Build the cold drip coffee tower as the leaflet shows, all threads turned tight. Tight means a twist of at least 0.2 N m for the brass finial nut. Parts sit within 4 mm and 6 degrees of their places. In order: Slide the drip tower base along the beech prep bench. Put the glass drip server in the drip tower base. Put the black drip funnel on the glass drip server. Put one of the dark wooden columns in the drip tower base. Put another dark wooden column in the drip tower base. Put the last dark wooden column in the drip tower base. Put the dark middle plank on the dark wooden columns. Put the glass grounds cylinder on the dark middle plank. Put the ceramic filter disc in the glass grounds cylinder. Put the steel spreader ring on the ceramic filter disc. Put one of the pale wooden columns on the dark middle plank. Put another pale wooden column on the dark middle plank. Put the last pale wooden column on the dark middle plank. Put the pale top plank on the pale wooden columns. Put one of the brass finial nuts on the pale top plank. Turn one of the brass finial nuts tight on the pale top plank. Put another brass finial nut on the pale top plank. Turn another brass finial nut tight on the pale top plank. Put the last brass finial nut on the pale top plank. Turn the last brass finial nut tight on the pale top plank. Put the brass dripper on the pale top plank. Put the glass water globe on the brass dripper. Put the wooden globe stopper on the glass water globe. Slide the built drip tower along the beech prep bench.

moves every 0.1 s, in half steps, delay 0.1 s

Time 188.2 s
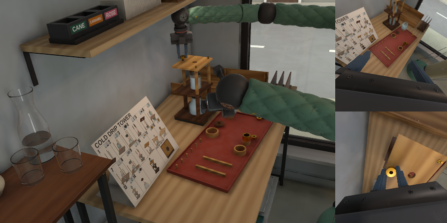C529 R506648659500600500600500507026e628606699 L533625475497564577600500503110e650607381

hold
R504498502
hold
R504498502500508500500
R504498502500546500500
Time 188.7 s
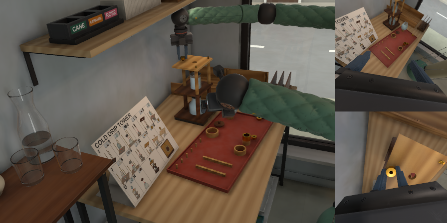C529 R506649659500600500600500505026e628607699 L533625475497564577600500503110e650607381

R504498502500588500500
R504498502500610500500
R504498502500614500500
R504498502500614500500
R504498502500616500500
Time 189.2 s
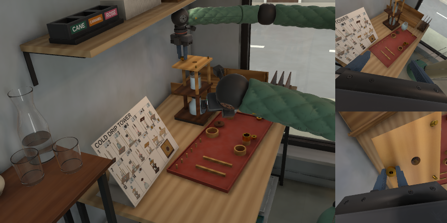C529 R506649659500600500564500423026e628608699 L533625475497564577600500503110e650607381

R504498502500614500500
R504498502500616500500
R504498502500618500500
R504498502500616500500
R504498502500616500500
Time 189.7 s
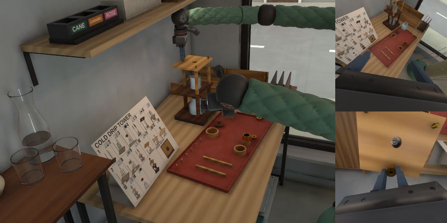C529 R507649659500600500476500403026e628608699 L533625475497564577600500503110e650607381

R504498502500614500500
R504498502500616500500
R503498503500616500500
R503498503500616500500
R503498503500616500500
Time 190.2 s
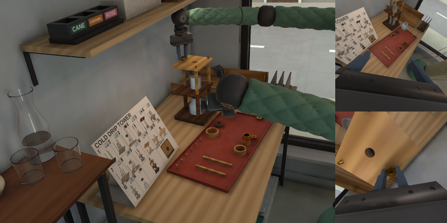C529 R506649659500600500404500472026e627610699 L533625475497564577600500503110e650607381

R503498503500614500500e487500479
R503498503500616500500
R503498503500616500500
R504500502500608500511
R504498502500570500500
